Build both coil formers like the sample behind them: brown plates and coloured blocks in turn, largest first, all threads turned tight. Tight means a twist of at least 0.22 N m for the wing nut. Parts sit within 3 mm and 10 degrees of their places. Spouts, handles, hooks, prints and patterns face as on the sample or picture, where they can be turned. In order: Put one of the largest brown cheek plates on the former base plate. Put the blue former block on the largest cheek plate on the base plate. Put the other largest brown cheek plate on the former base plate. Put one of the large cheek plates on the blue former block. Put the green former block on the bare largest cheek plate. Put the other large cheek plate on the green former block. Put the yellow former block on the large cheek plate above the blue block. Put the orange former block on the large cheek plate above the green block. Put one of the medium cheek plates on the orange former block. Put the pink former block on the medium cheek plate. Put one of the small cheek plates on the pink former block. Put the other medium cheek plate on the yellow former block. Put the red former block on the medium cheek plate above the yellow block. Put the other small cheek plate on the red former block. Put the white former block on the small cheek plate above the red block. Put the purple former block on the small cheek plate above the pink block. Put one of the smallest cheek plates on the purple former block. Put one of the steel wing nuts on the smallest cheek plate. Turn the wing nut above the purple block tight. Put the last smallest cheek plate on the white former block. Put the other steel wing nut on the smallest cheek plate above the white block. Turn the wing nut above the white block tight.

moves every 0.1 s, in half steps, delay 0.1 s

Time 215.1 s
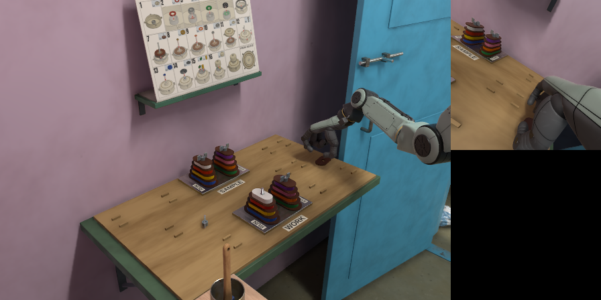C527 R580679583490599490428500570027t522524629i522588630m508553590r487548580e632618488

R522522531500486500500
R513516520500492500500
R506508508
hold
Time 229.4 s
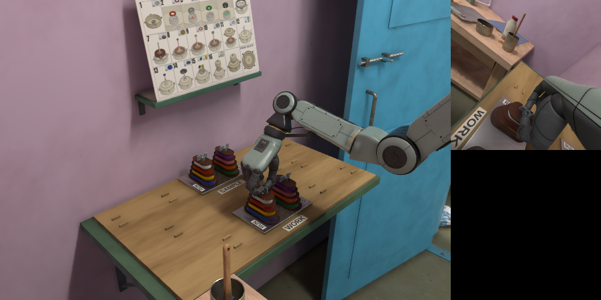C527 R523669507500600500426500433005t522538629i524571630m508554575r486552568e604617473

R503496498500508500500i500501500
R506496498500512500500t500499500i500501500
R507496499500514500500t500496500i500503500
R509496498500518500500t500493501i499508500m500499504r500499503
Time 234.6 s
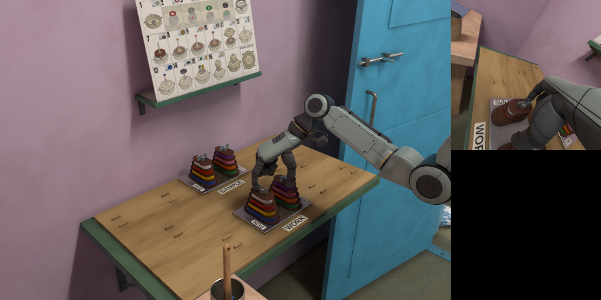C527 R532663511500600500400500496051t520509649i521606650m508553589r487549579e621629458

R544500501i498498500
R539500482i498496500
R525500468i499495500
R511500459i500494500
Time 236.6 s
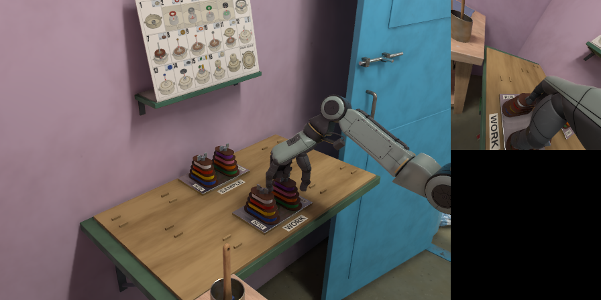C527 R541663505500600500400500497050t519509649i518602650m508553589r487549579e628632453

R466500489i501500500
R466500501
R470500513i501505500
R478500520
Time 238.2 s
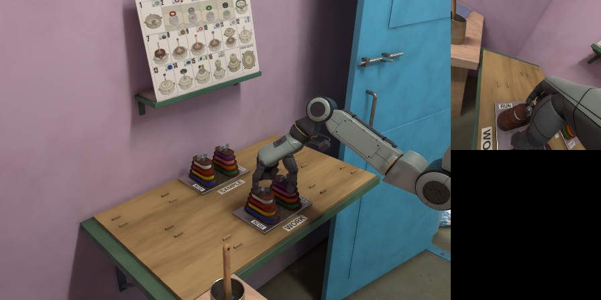C527 R531663504500600500400500496051t519509649i519605650m508553589r487549579e623630455

R492500503500478500500t500507492i500494495
R489498506500472500500t502510484i501491489
R488498507500468500500t502510482i502491485
R488500504499468498500t502508487i503491485
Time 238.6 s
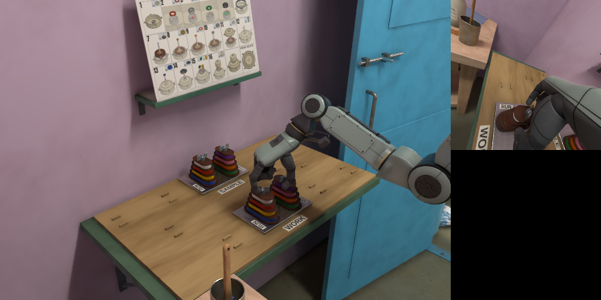C527 R530663505500600501402500482039t520517641i519597645m508553589r487549579e619628458

R488502504499468498500t501508495i502491491
R489504506498468501500t500509499i501491496
R489506506498470501500t500509499i501490499
R489508506500472500500t500506500i501490500
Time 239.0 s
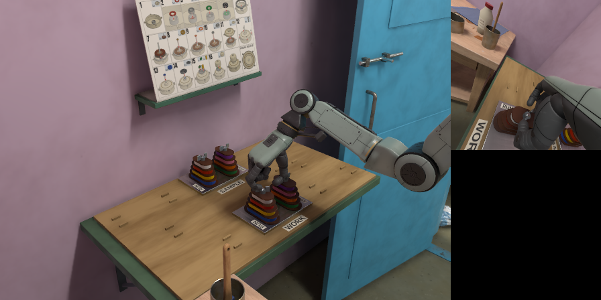C527 R527664506500600500409500458022t522528629i522585631m508553589r487549579e613624465

R490510503500474500500i501495500
R491512502500476500500t500504500i500495500
R492510503500478500500t500499500i500499500
R492510503500480500500t500498499i500497499m500500498r500500499
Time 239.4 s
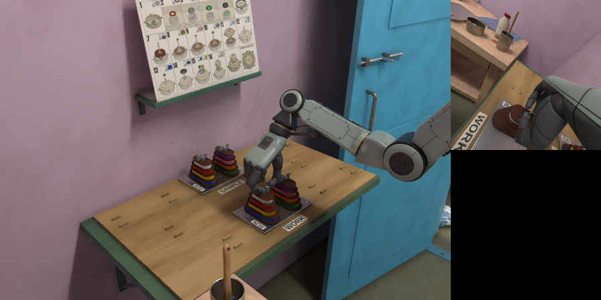C527 R525666507500600500421500438011t522534629i523576631m508553589r487549579e608620470

R493510501500484500500t501499498i501497498m500499496r500500496
R494508502500488500500t501503498i501494498
R496506501500490500500i501495499m500500496r500500496
R498502501500492500500t500500501i500502501m500500504r500500504
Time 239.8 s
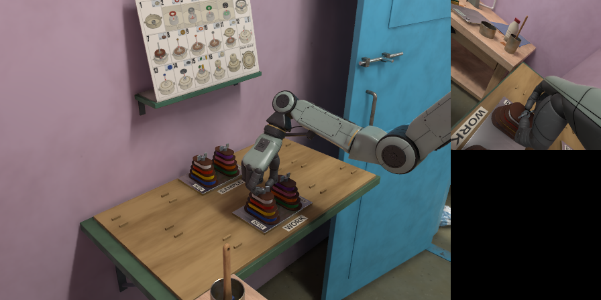C527 R523668507500600500429500429008t523534627i524572629m508552586r487549576e604617473

R498500501500494500500i500502501
R498502501500504500500t500501500i500500501m500500503r500500503
R500502500500518500500t500505499i500496499m500500497r500500497
R501500502500534500500t499501501i499501501m500501500r500500501
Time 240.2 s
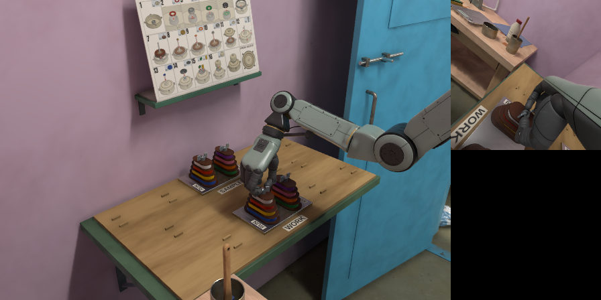C527 R523669507500600500430500428009t523534628i524573630m508552589r487549579e603616474

R501498502500546500500t499500501
R503500500500560500500t500501500i500499500r500500502
R503500500501572502500t502504498i501495498m500500497r500500497
R503500500503576500500t502505498i501496498
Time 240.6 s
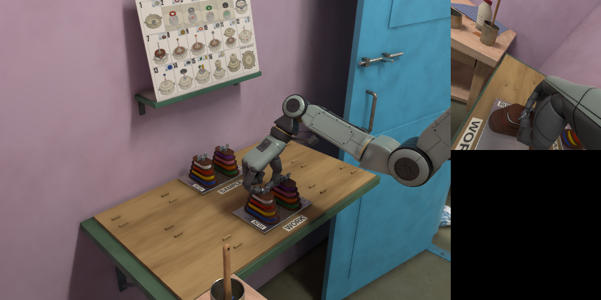C527 R523668508500600499407500463008t521536629i524573631m508553589r487549580e610622468

R503500500500574500500i501494498m500500496r500500496
R502500499500570500500t502503499i501496499m500500496r500500497
R502500499501566502500t502502499i500496499m500500496r500500497
R502500499501564502500i500497499m500500496r500500497
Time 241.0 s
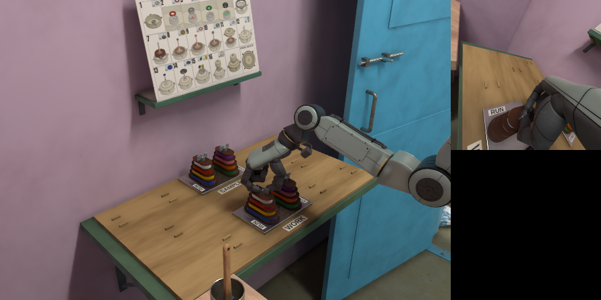C527 R524668508500600499401500517007t521537629i525572631m508553584r487549575e619629456

R502500499502564499500t502502499m500500497r500501497
R503502500502564499500m500500499r500501499
R503502500502562499500t501501499m500500502r500501501
R502500499500562500500m500500504r500500503
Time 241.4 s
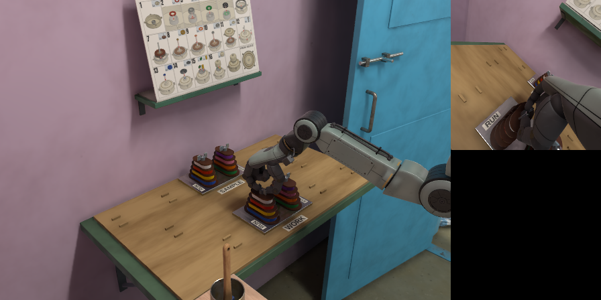C527 R524668508500600500421500561006t521537629i524572631m508553580r487549572e622631449

R502500499500564500500t502500500i500498500m500500504
R503502500500566500500m500500503r500499503
R502502499500568500500m500500503
R503502498499570498500r500500502
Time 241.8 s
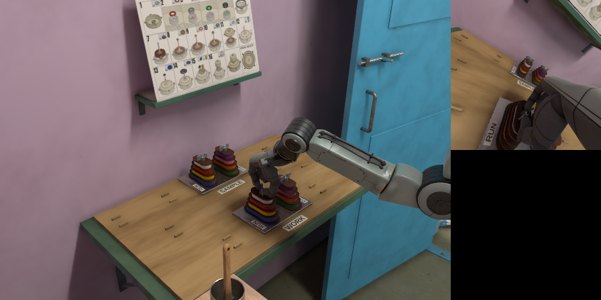C527 R524668508499600500459500591007t520537629i524572631m508553585r487549576e618630447

R503502498499572498500
R503502498499570498500r500500501
R503502498500564500500m500500501r500500501
R503502498502554499500
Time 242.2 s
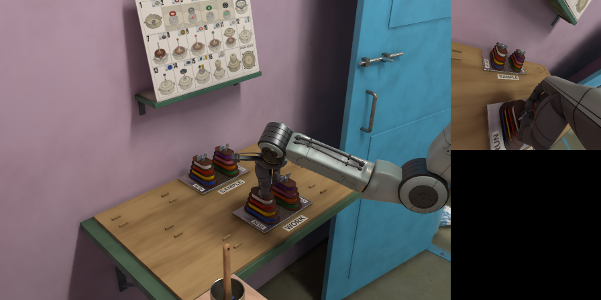C527 R524668507499600500511500599007t520536629i524572631m508553587r487549577e607626448

R503502498499542498500
R502502499499528498500
R502500499499516498500
hold
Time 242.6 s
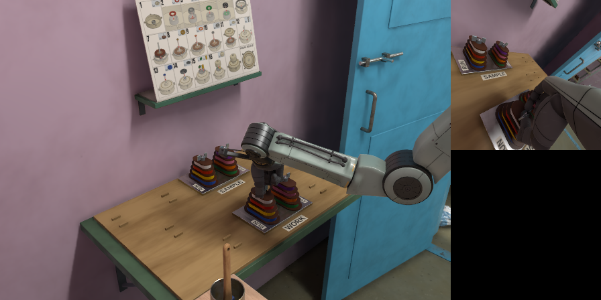C527 R524668507500600501538499593007t520536629i524572631m508553587r487549578e598622449

hold
R502500499498486501500i500499499r500499501
R503498500498470501500t502499499i499501499m500500501
R503494500500464500500t502498500i499505499m499500502r500500502
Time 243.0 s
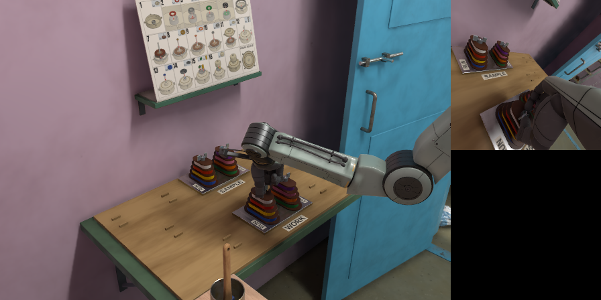C527 R524668507500600500532500595007t521536629i524572631m508553587r487548578e598622449

R500488500500466500500t501497501i499507500
R498482501500474500500t500498500i499506500r500500501
R498476501500480500500
R500476500500486503500
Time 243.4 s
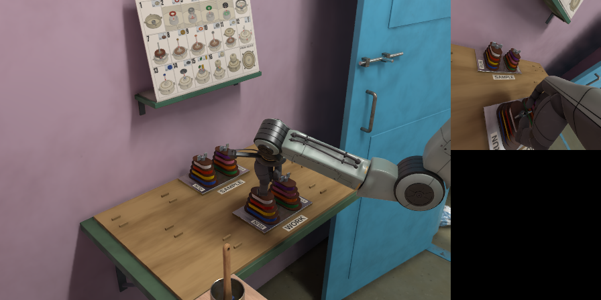C527 R525665507501600500511500599013t522534629i523579631m507553589r487549580e604625448

R500480500
R500490500500498500500
R500496500
hold
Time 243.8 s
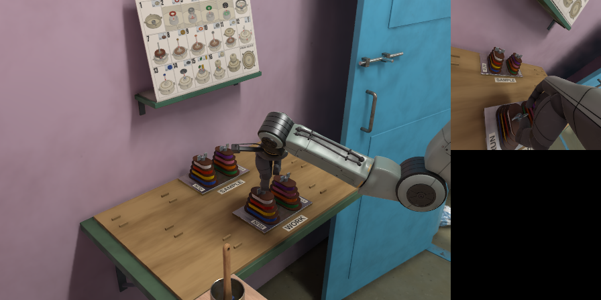C527 R525662507500600500506500600013t522534628i523579631m507553589r487548580e605626448

hold
R500512500500494500500t500501500i500498500
R500522500500490500500i500498499
R501526502t501504499i501496498m500500497r500500497
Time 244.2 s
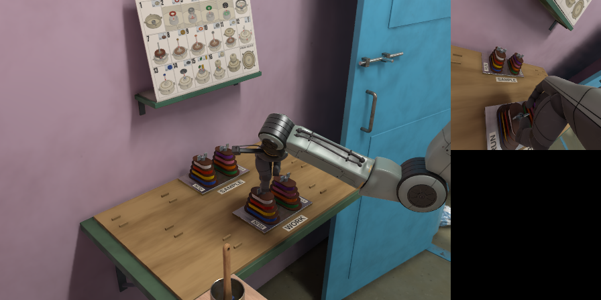C527 R525664507500600500503500600012t522534628i523579631m507553589r487548580e606626448

R500524500t500502500i500497500m501500500r500501500
R500518500500504500500t500504501i500497501m500500501r500500501
R500512500500512500500t500498501i500501501m500500502
R500506500500524500500t500501499i500498499m500500499r500500499
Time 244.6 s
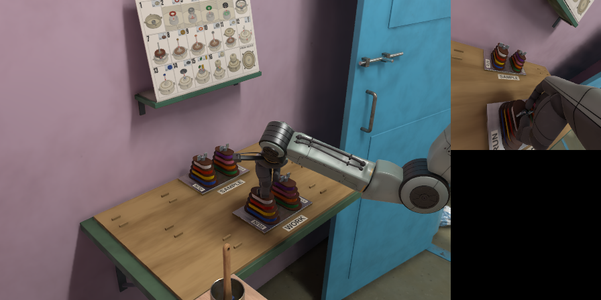C527 R525668507500600500504500600007t522537629i524575631m508552589r487549580e607627448

R499500498500532500500t500499500i500498500m500500501r500500499
R499498498500538500500t500501500i499500500r500499500
R500500500500542500500t500501500i500498500m500501500r500499500
R500500500500540500500t500501500i500499500m500501500r500500501
